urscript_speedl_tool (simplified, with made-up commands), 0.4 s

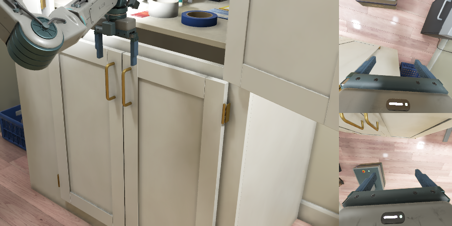R -145 433 1257, 0 100 0, 88 0 -48, 110. L -742 583 1731, 0 100 0, -88 0 48, 110. Camera 1406, 1 44 90, 100 -3 0

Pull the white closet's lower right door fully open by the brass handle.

right: speedl(in_tool([0.000, 0.000, 0.088, 0.00, 0.00, 0.00]), a=5)
right: rq_move(0)
left: speedl(in_tool([0.000, 0.001, 0.088, 0.00, 0.00, 0.00]), a=5)
left: rq_move(0)
